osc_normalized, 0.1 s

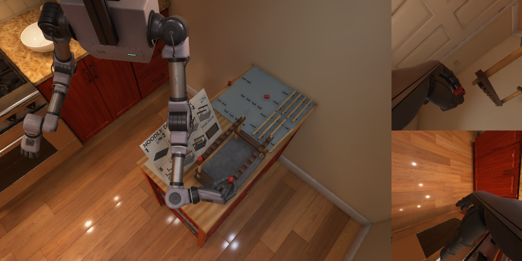R 299 -495 46, -40 -46 -79, 91 -8 -41, 96, tips 15 -12 123, 26 105 124, 5 106 125, -16 106 122, -40 102 103. L 450 490 272, -81 58 0, -58 -81 -1, 15, tips 15 -32 124, 22 -62 125, 5 -62 125, -12 -43 56, -28 -40 50. Base. Camera 786 396 1204, -50 -6 -86, -13 99 0

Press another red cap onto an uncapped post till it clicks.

[0.000, 0.000, 0.000, 0.000, 0.000, 0.000, -1.00, 0.000, 0.000, 0.000, 0.000, 0.000, 0.000, 0.000, 0.000, 0.000, 0.000, 0.000, 0.000, 0.000, 0.000, 0.000, -0.001, -0.003, -0.035, -0.003, 0.003, 0.001, 0.99, 0.000, 0.000, 0.000, 0.000, 0.000, 0.000, 0.000, 0.000, 0.000, 0.000, 0.000, 0.000, 0.000, 0.000, 0.000, 0.000, 0.000, 0.000]
